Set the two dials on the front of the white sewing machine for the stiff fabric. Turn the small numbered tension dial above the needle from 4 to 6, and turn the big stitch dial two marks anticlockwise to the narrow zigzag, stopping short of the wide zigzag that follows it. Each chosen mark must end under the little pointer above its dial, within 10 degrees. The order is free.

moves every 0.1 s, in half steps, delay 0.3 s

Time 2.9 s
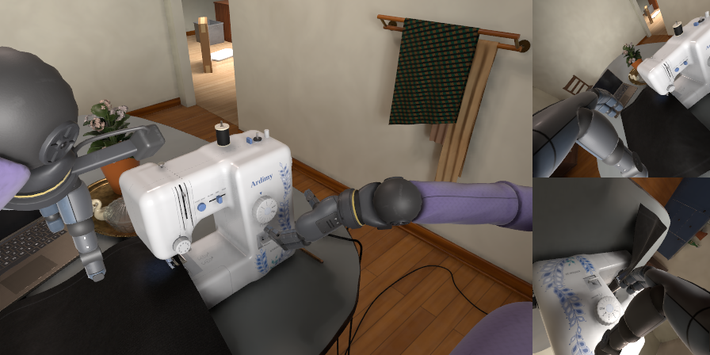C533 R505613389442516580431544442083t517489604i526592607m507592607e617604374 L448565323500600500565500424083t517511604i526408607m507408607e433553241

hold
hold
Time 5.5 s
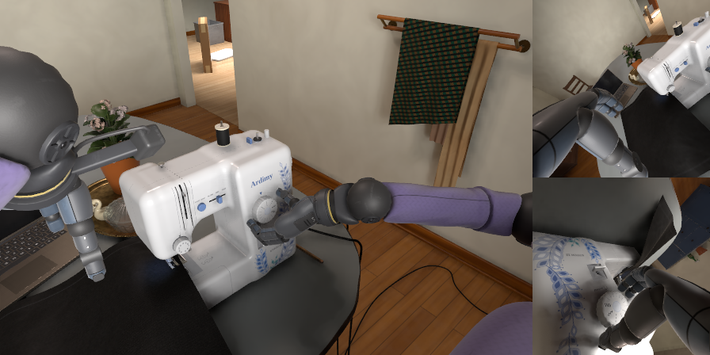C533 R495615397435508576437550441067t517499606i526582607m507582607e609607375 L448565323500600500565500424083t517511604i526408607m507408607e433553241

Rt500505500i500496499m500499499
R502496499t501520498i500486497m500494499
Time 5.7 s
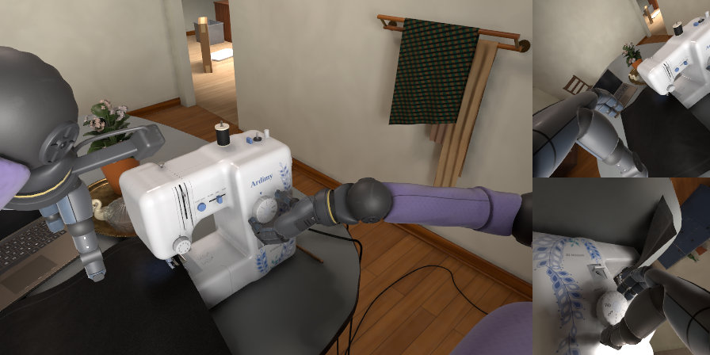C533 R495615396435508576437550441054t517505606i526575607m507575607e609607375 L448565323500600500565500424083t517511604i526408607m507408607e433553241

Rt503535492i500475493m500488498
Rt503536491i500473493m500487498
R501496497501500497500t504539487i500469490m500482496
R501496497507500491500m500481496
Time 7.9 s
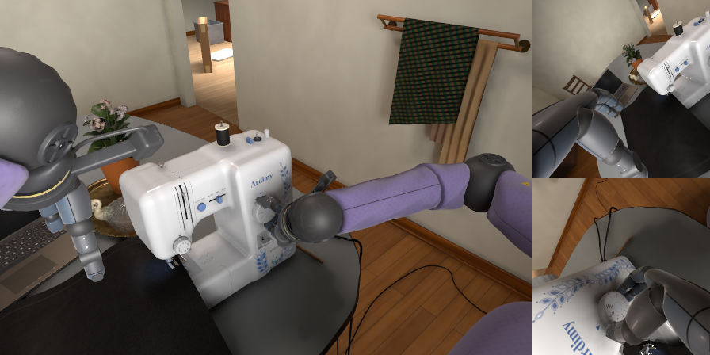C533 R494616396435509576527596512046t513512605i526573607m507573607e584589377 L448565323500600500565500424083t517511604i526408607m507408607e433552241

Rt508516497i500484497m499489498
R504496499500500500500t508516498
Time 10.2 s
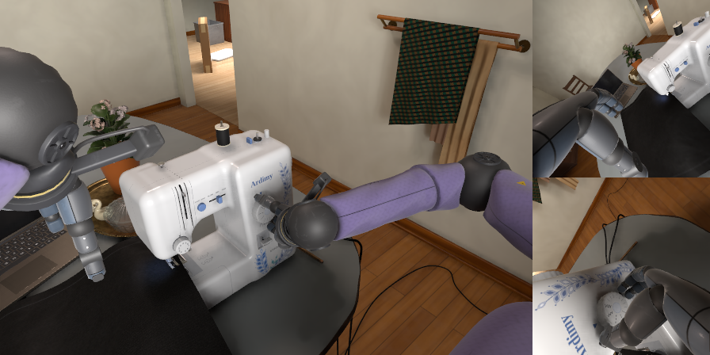C533 R495616396435509575533593517063t517501606i526580607m507580607e582588377 L448565323500600500565500424083t517511604i526408607m507408607e433553241

R488502436471502542500i500493500m500496500
R467506433466504546500t500505500i500496500m500496500
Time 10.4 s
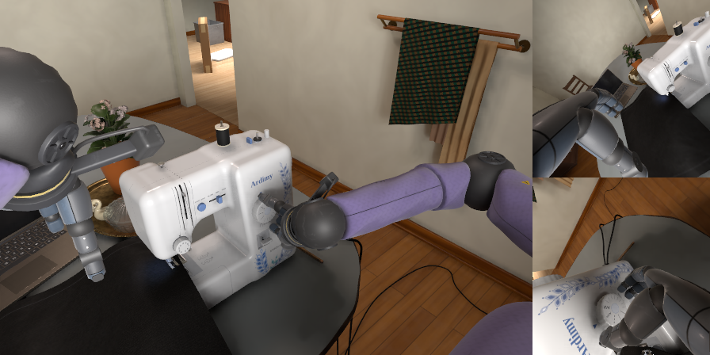C533 R497615393435508576528595514063t517501606i526580607m507580607e584588377 L448565323500600500565500424083t517511604i526408607m507408607e433553241

R450508438463502549500t500503500i500495500m500495500
R441510448465502548500t500509499i500492499m500495499
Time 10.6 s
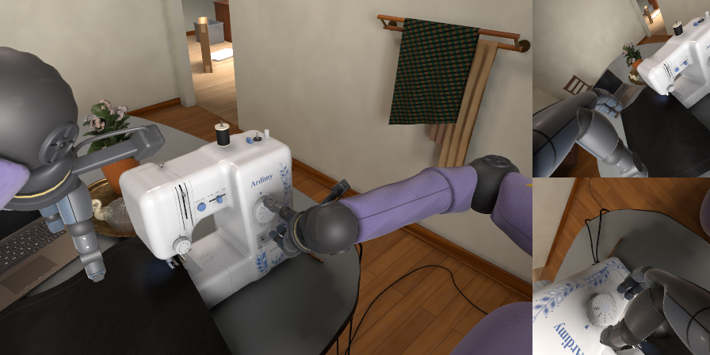C533 R497615388435507575516599505053t517506606i526575607m507575607e586590377 L448565323500600500565500424083t517511604i526408607m507408607e433553241

R435510455465502548500t501525495i500482496m500490498
R433510460465502548500t500507499i500494499m500497499
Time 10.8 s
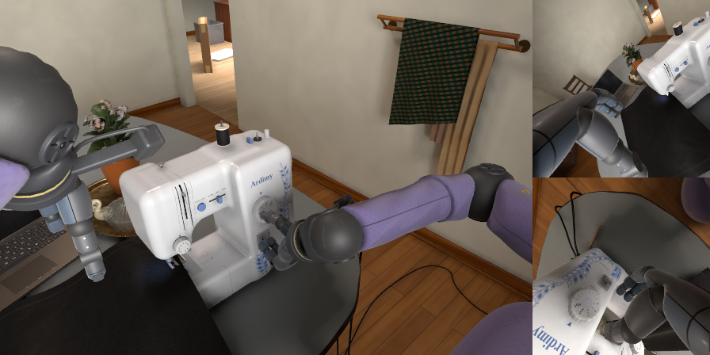C533 R493616381435506576499600491048t517510606i526573607m507573607e585594377 L448565323500600501565500424083t517511604i526408607m507408607e433553241

R430512465466502550500t500494501i500502501m500502501
R435510472468502545500t499487502
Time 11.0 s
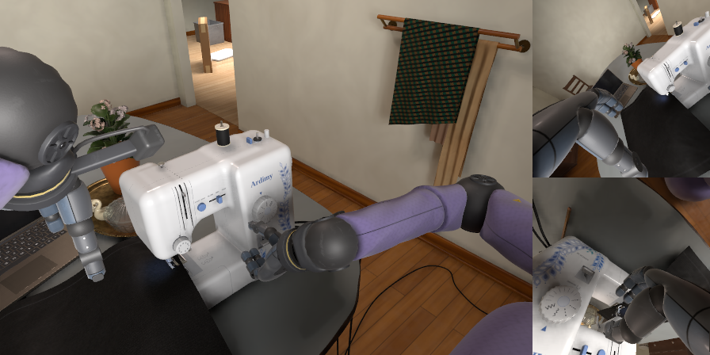C533 R486618375434504575481596478039t517514605i526568606m507568606e583598376 L448565323500600500565500424083t517511604i526408607m507408607e433553241

R444508477474502536500i500504501m500504501
R459506484481502527500
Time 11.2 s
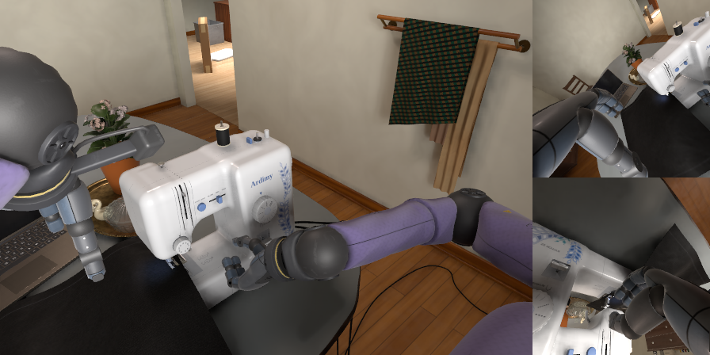C533 R478619371434502575464587466024t517524604i526563605m507563605e580604374 L448565323500600500565500424083t517511604i526408607m507408607e433553241

R474504489488500518500
R485500495494500511500
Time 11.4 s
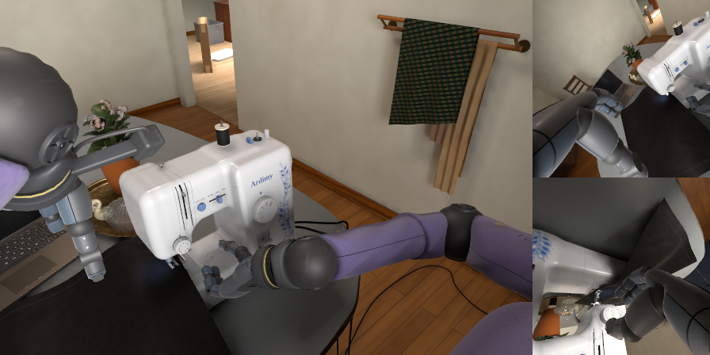C533 R471620369435501576451576457037t517515606i526567607m507567607e577610372 L448565323500600500565500424083t517511604i526408607m507408607e433553241

R493498498496500506500
R499498498499500503500
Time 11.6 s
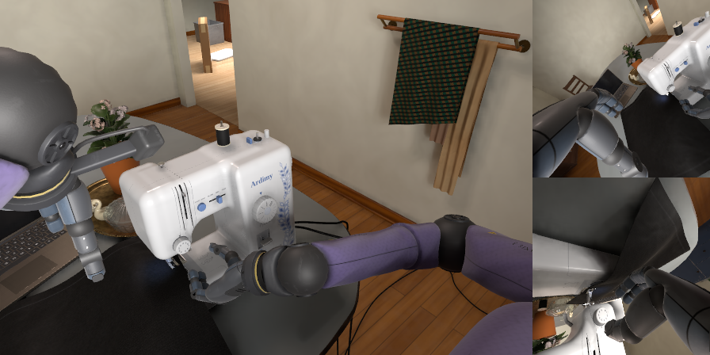C533 R467621367435500576444568452040t517513605i526568607m507568607e574614370 L448565323500600501565500424083t517511604i526408607m507408607e433553241

hold
hold
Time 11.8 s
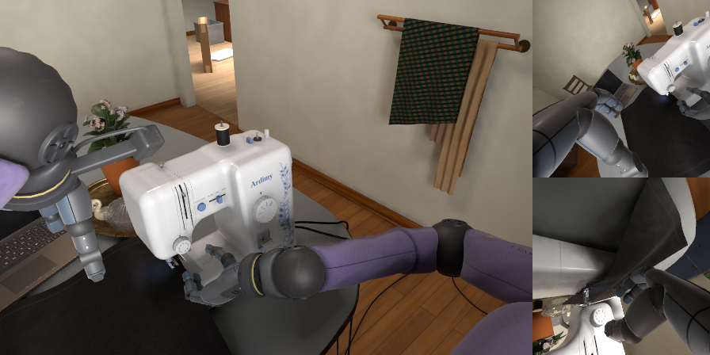C533 R466621367435500576442565451040t517513605i526568607m507568607e574616369 L448565323500600501565500424083t517511604i526408607m507408607e433553241

hold
hold
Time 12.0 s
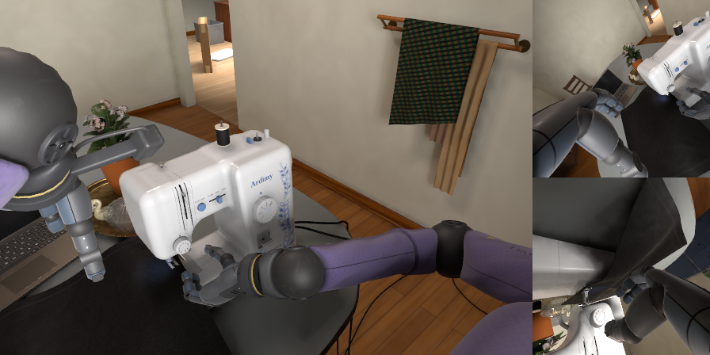C533 R465621367435500576442564451040t517513605i526568607m507568607e574616368 L448565323500600501565500424083t517511604i526408607m507408607e433553241

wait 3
R494498511
R484498524
R474498532
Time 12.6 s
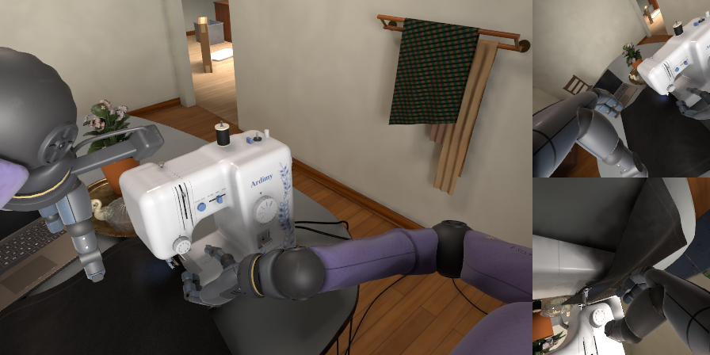C533 R466621367435500576442565451040t517513605i526568607m507568607e574616368 L448565323500600501565500424083t517511604i526408607m507408607e433553241

R469498536
R472496533
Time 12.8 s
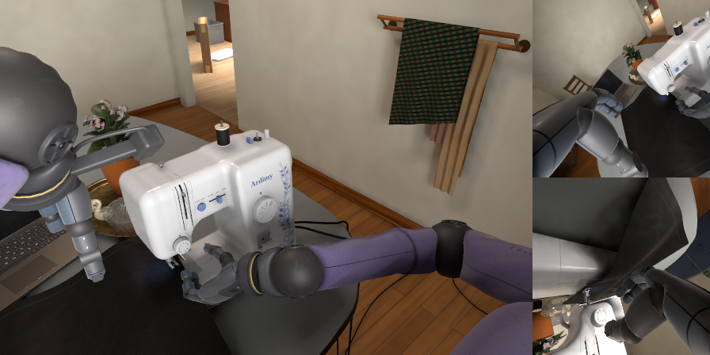C533 R464622369435500576442565451040t517513605i526568607m507568607e573616368 L448565323500600501565500424083t517511604i526408607m507408607e433553241

R480496525498500501500
R486498519
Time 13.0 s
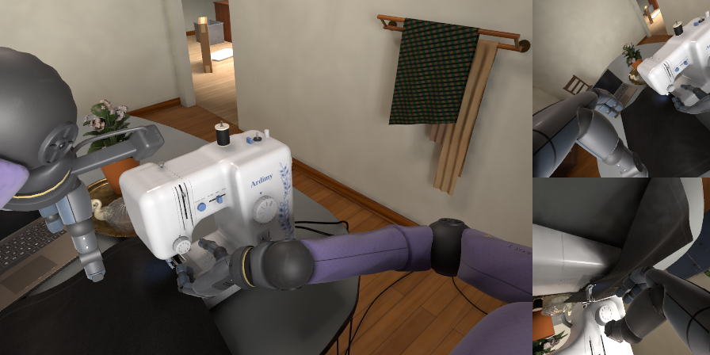C533 R461622372435500576442565451040t517513605i526568607m507568607e572615368 L448565323500600501565500424083t517511604i526408607m507408607e433553241

R492496512
R496496506
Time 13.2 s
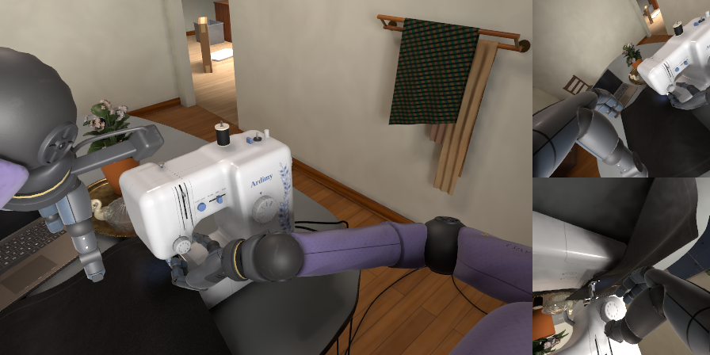C533 R458622376435500576442565451040t517513605i526568607m507568607e570614368 L448565323500600501565500424083t517511604i526408607m507408607e433553241

hold
hold
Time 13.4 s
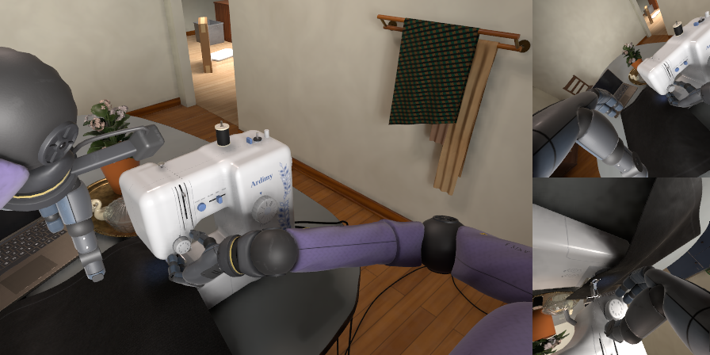C533 R456622378435500576442564450040t517513605i526568607m507568607e569613368 L448565323500600501565500424083t517511604i526408607m507408607e433553241

R502498499t500507500i500494500m500494500
Rt500513500i500488500m500488500
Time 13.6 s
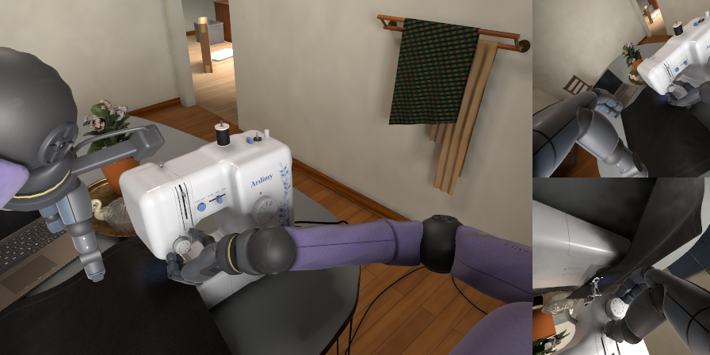C533 R456622378435500576442564450040t517513605i526568607m507568607e568613368 L448565323500600501565500424083t517511604i526408607m507408607e433553241

Ri500488500m500488500
Rt500503499i500498499m500499499
Rt502514496i500491496m500497498
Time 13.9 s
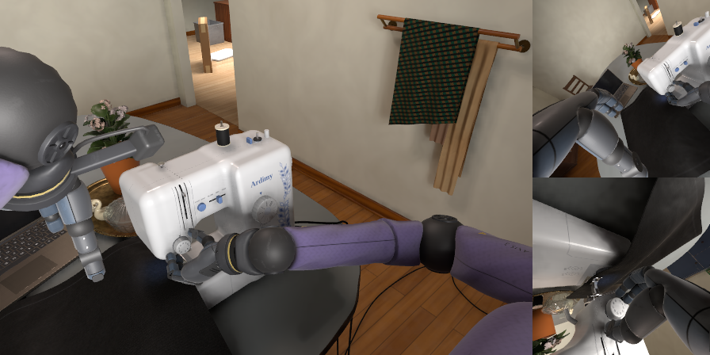C533 R456622378435500576442564450038t517513606i526567607m507567607e568613368 L448565323500600501565500424083t517511604i526408607m507408607e433553241

Rt503529489i500482491m500491496
R502496499502500499500t504535484i500475488m500487495
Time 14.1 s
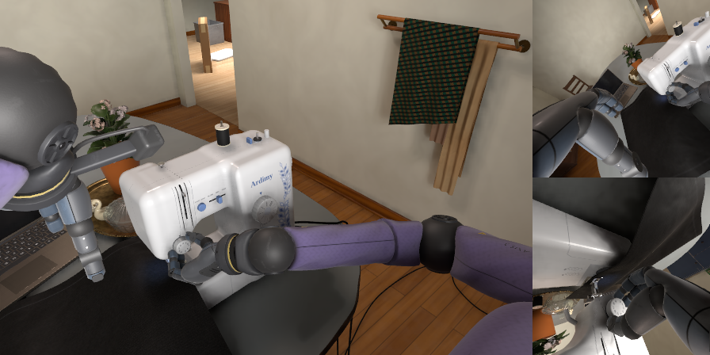C533 R456622378435500576442564450026t516520606i526561607m507561607e568613368 L448565323500600501565500424083t517511604i526408607m507408607e433553241

R503496497506500493500
R503496497512500487500t505535484i500473488m500484495
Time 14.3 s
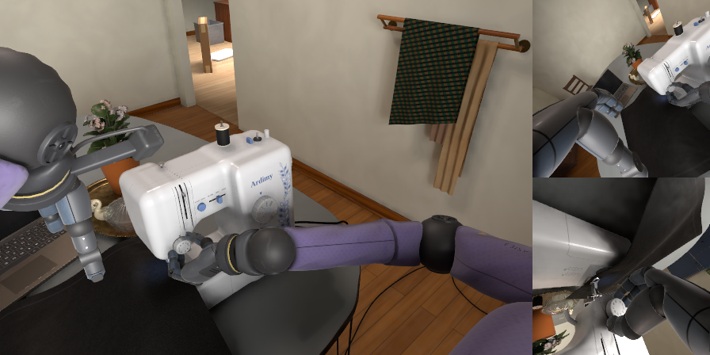C533 R456622378435500576442564450026t517521605i526562607m507562607e568613368 L448565323500600501565500424083t517511604i526408607m507408607e433553241

R503496497521500477500
R503496497527500470500t505535483
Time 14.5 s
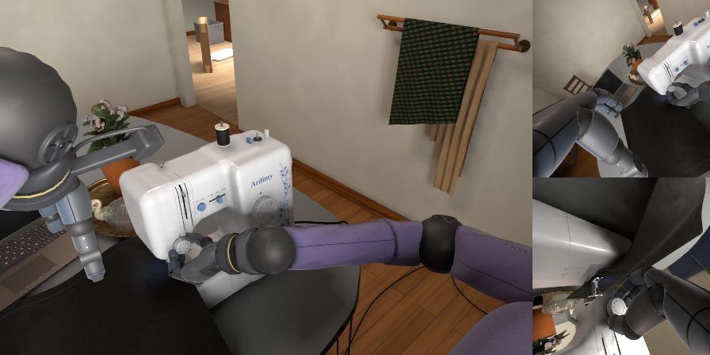C533 R456622379435500576442564451023t516523605i526561606m507561606e568612368 L448565323500600501565500424083t517511604i526408607m507408607e433553241

R503496497528500467500
R503496497527500466500
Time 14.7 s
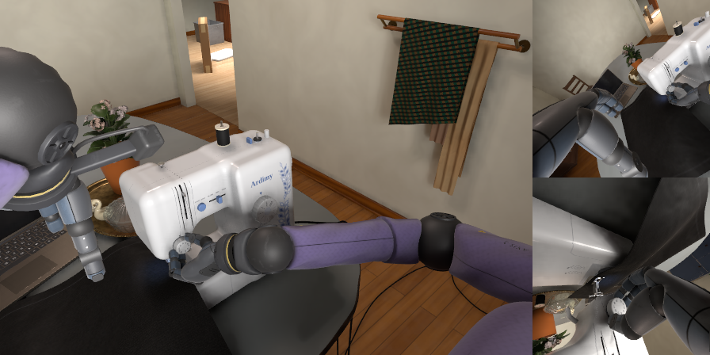C533 R456622379435500576445569453023t516523605i526561606m507561606e567611368 L448565323500600500565500424083t517511604i526408607m507408607e433553241

R503496497529500465500
R504496499529500465500
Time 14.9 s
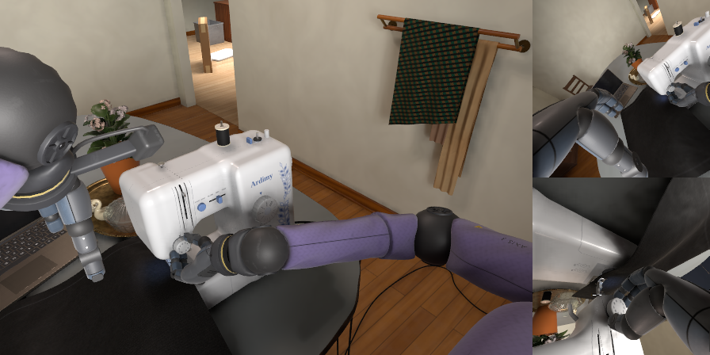C533 R456622379435500576452578460022t516523605i526560606m507560606e565608368 L448565323500600501565500424083t517511604i526408607m507408607e433553241

R504496499527500466500
R504496499528500467500
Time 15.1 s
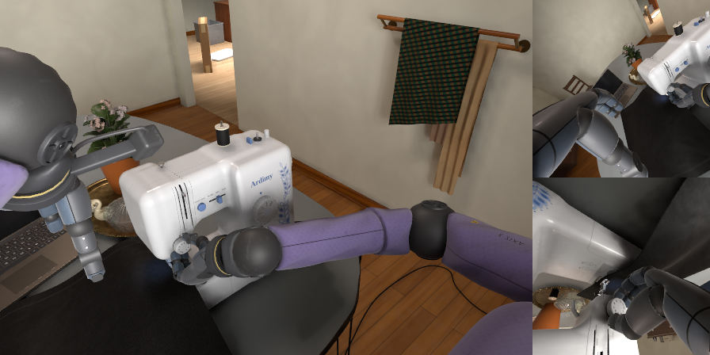C533 R456622378435500576463587469022t516523605i526561606m507560606e562604367 L448565323500600501565500424083t517511604i526408607m507408607e433552241

R504496499530500467500
R504496499530502467500
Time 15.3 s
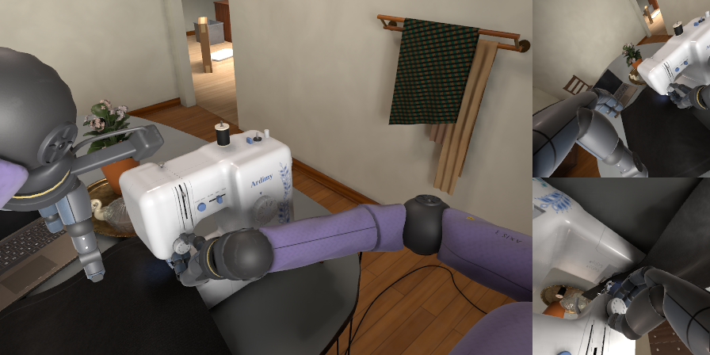C533 R456622378435500576474594478022t516523605i526561606m507561606e558600366 L448565323500600501565500424083t517511604i526408607m507408607e433552241

R504496499529502465500
R506496500527500466500
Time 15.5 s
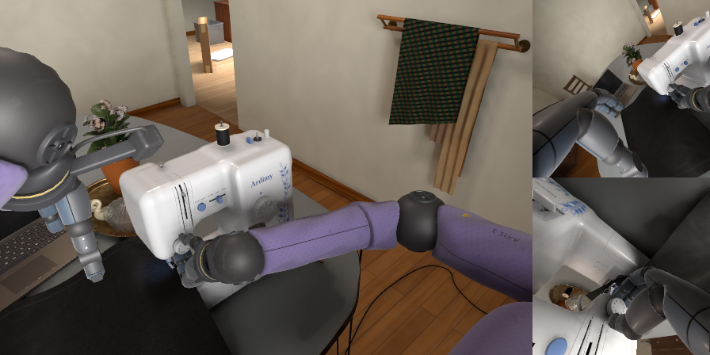C533 R456622378435500576486598488022t516523605i526561607m507561607e555598365 L448565323500600501565500424083t517511604i526408607m507408607e433552241

R506494500528500467500
R506494500528500467500
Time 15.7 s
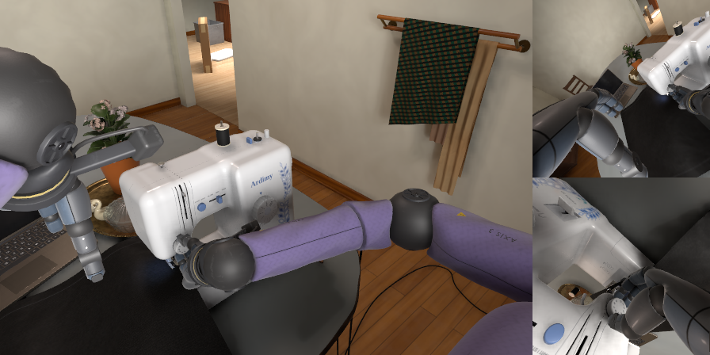C533 R455622378435500576498600499022t516523605i526561607m507561607e552595363 L448565323500600501565500424083t517511604i526408607m507408607e433552241

R506494500524500473500 L504496499
R506494500516502481500
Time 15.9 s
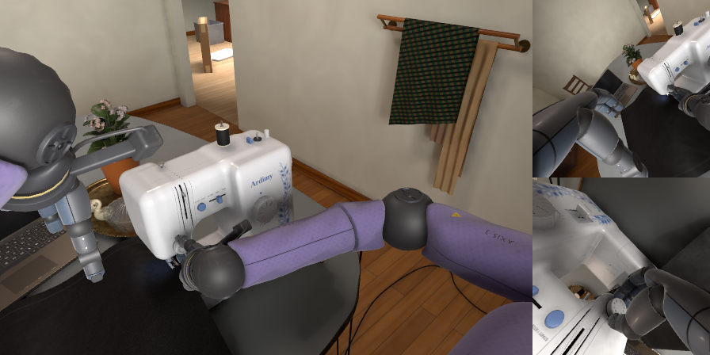C533 R455622378435500576511599509022t516523605i526561607m507561607e549593361 L448565323500600501565500424083t517511604i526408607m507408607e433552241

R506494500509502490500
hold
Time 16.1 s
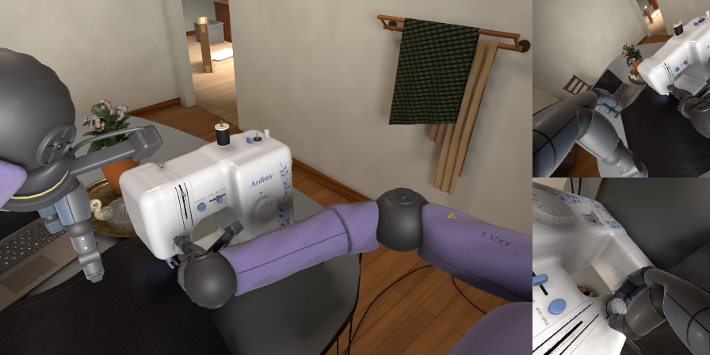C533 R455622378435500576522596519022t516523605i526561607m507561607e546592359 L448565323500600501565500424083t517511604i526408607m507408607e433552241

hold
R504496499500500500500
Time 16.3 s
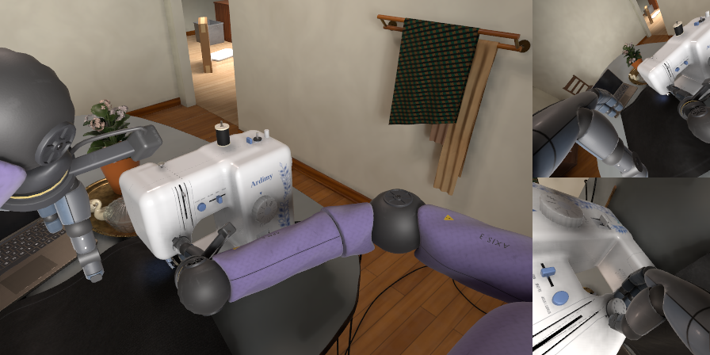C533 R455622378435500576529592525022t516523605i526561607m507561607e544591357 L448565323500600501565500424083t517511604i526408607m507408607e433552241

hold
hold
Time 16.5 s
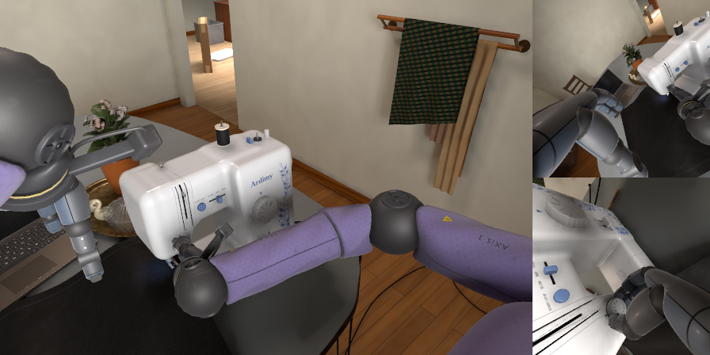C533 R455622378435500576531591526022t516523605i526561607m507561607e543591356 L448565322500600501565500424083t517511604i526408607m507408607e433552241

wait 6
Rt504521493i500484494m500491497
Rt500502500i500498500m500499500
Rt500498500i500502500m500502500
Rt500496500i500504500m500504500
Rt500491499i500507499m500507499
R502498499t501491500i500507499m500507499
